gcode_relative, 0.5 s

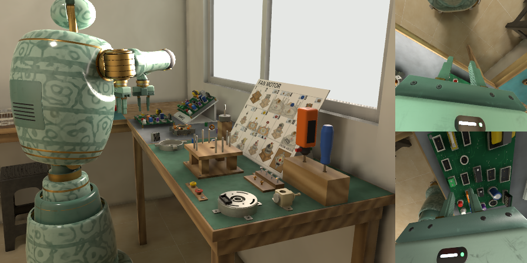R 550 32 80, 0 1 -100, 73 -68 0, 32. L 385 34 95, 0 1 -100, 31 95 1, 38. Base. Camera -827 -1104 389, 84 49 -24, 50 -86 -1

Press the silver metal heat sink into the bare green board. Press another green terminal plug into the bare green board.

T1 G91 G1 X-0.2 Y-18.3 Z12.1 A-0.3 B0.1 C-2.6 S31.6
